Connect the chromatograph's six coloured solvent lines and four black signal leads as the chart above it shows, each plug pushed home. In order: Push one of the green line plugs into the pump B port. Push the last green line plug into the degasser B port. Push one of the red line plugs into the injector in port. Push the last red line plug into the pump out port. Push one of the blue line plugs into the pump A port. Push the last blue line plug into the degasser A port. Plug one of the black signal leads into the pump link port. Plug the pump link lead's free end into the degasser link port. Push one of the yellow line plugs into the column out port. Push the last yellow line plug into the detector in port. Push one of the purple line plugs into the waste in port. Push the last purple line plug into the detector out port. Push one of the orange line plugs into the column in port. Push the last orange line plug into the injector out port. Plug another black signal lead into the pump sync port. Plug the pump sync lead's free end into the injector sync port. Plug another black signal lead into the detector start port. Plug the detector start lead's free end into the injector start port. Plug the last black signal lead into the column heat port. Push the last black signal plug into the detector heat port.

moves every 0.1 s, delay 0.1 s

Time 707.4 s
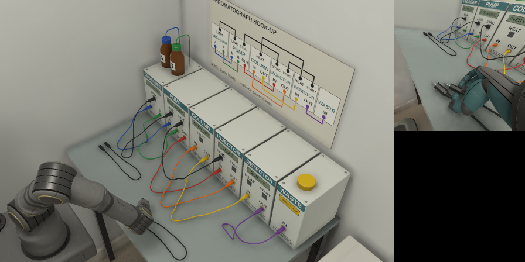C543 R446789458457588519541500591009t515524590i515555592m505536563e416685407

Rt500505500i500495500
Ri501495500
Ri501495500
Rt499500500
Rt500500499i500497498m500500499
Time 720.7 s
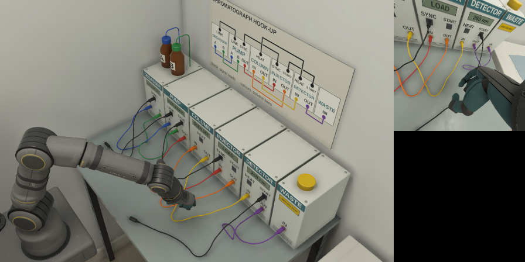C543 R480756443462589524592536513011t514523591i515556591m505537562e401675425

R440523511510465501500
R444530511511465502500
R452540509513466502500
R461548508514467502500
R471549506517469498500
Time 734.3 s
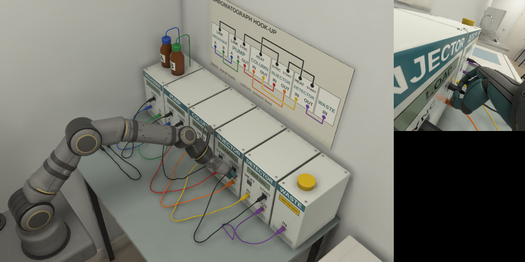C543 R527760478540586532562500422002t516529590i516549592m505538552e421694456

R501499500498500503500t500499500i500501500m500500499
R500500500497500504500t500498500i500502500
R500500499497500504500t501498500
R499498499497500503500t500497500i500503500
R497496497498500503500t500495500i500506500m500499504
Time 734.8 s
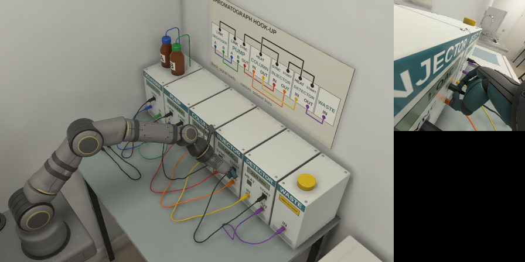C543 R527760478536589529563500422007t516526590i515551592m505538551e422695455

R495492495498500503500t499496500i499505500m500499507
R494491495t499498500m500500506
Rm500500505
R497496498m500500505
hold
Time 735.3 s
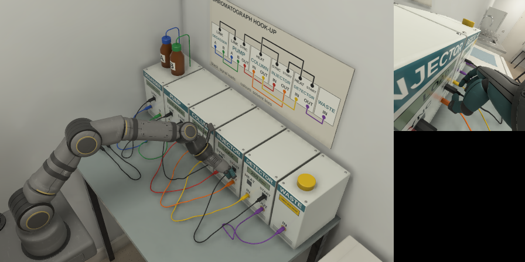C543 R525757477534590527563500422012t515523590i514556592m505537560e421693454

hold
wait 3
R496499497
R489497493
R478495490499499501500
R466492490499497502500
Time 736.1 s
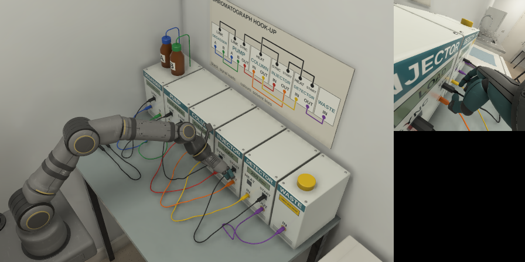C543 R522757475534590527563500422012t515523590i514556592m505537562e419690453

R451492496498491502500
R439492504498486502500
R432494514500479502500
R430496523502474501500
R431498530504471501500
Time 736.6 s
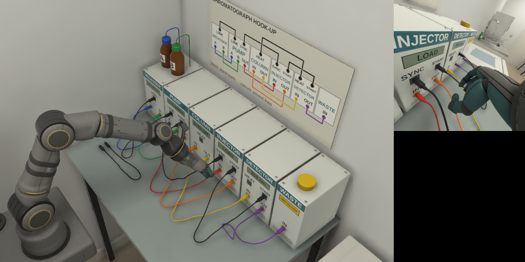C543 R500754477527591532576500435012t515523590i514556592m505537562e403678445

R432499536506470500500
R434500540509470500500
R436501543511470500500
R437502545512469501500
R439503547513469501500
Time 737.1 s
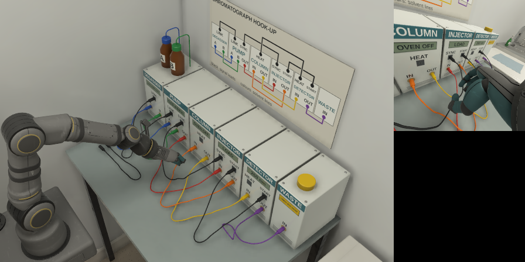C543 R475754492512586549595505469012t515523590i514556592m505537562e390672434

R440503548513469501500
R440504549514469501500
R440507549513469501500
R440510549512468501500
R440513549510468501500
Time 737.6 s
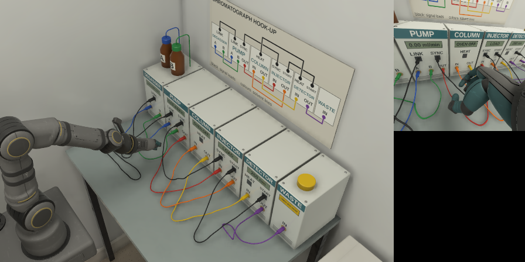C543 R451755510488577563599507510012t515523590i514556592m505537562e386672432

R440516549508467500500
R442520548505467498500
R444526546502466495500e512508535
R450536542497465492500
R456545537493464489500
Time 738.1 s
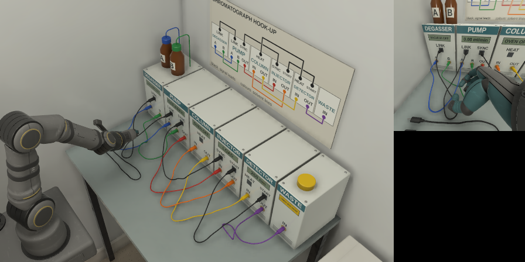C543 R428763527464575556586503552012t515523590i514556592m505537562e390674442

R465548531491464487500
R472547524491465487500
R480540517492466488500
R486532512493469490500
R492523507494477493500
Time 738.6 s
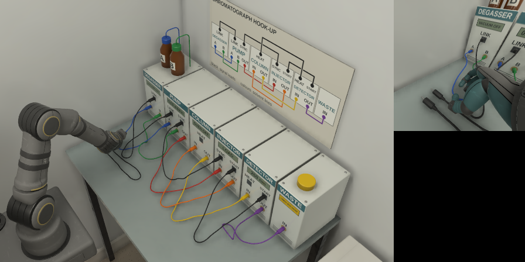C543 R416780536458586528554499584012t515523590i514556592m505537562e396681458

R496516504496485496500
R498509501
hold
hold
hold
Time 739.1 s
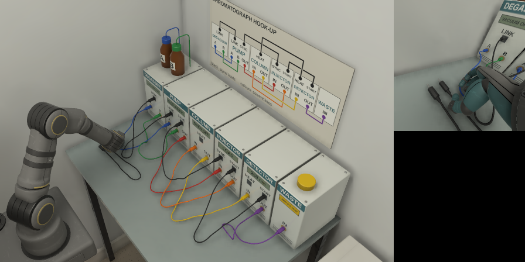C543 R415785536458589520542500591012t515523590i514556592m505537562e398684461

R498502501
R494504502
R490507504500499500500
R488509504500498500500
R488510504
R489510504501498501500
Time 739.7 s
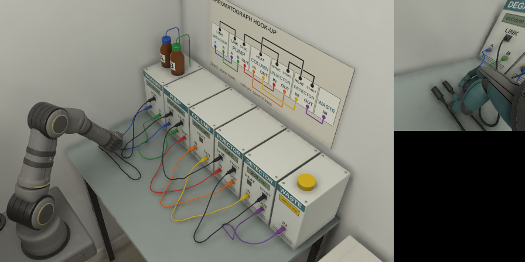C543 R412787538458589519541500591012t515523590i514556592m505537562e398685463

R491508503
R494506503501500501500
R497504501500507500500
R498502500500515500500
R499501499500521500500
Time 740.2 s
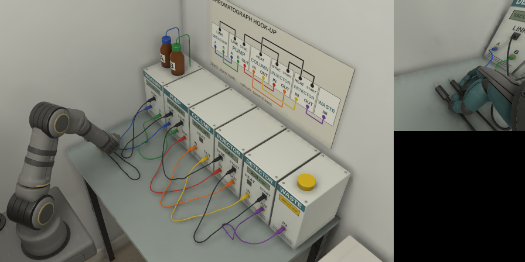C543 R409789539457588521543500590012t515523590i514556591m505537562e397686465

R499501499500525500500
R500501498499526500500t499500500
R500501498499526500500
R500501498499519500500
hold
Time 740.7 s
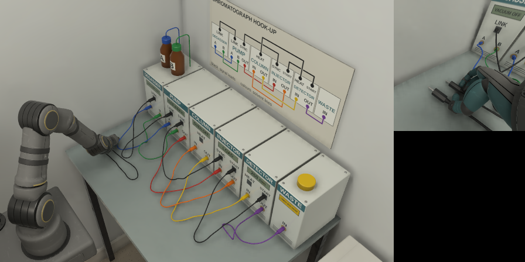C543 R409789539465588532569500573011t514523590i514556591m505537562e387684465

hold
Rt500499501
hold
hold
R500501501
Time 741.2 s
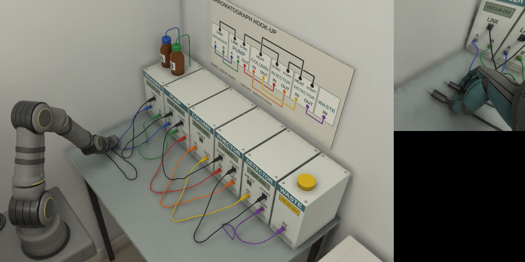C543 R409789539468588534573500568011t514523590i514556591m505537562e385684465

R498501503e492502504
Re492502504
hold
hold
hold
hold
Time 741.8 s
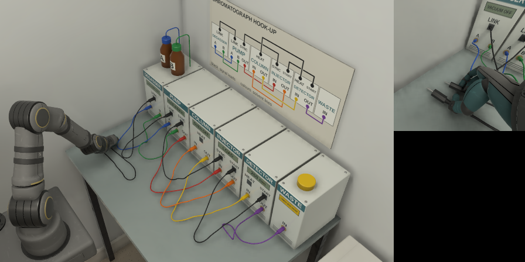C543 R408789540468588534574501568012t514523590i514556591m505537562e384685466

Ri500501501
Rt501499501
Rt501500501i500499501
Rt500505500i500495500
Rt500505500
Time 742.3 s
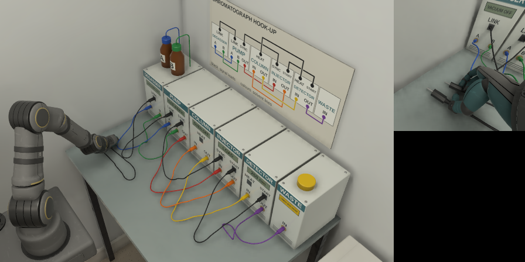C543 R408789540468588534574500568012t515523591i515556592m505537562e383685466

Ri501495500
Ri501495500
Ri501495500
Ri500499500
Rt500501499i500497499
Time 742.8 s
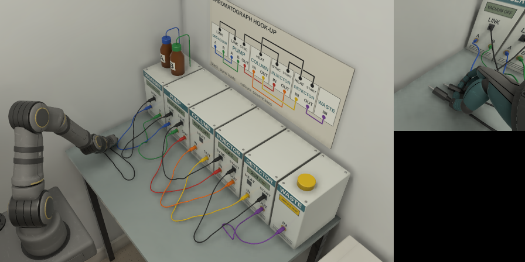C543 R408789540468588534574500568004t515527591i516549592m505537562e383685466

Rt500504498i501494497m500500498
Rt500507497i501492496m500500497
hold
R501498500i501493497m500500497
R501494500
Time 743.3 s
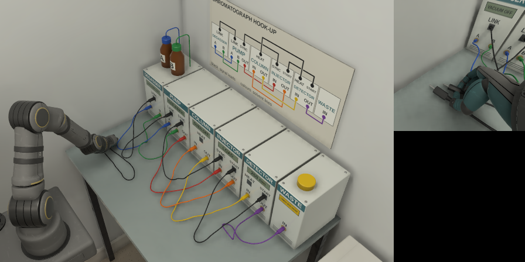C543 R408790540468588534574500568003t515527590i515548591m506537559e383685466

R501489500m500500497
R501483499t500505498i501495498e494492489
R501479499t500503499i500496499m500500497e492491487
R501477499e493490484
R501481500i501496498m500500499e497491486
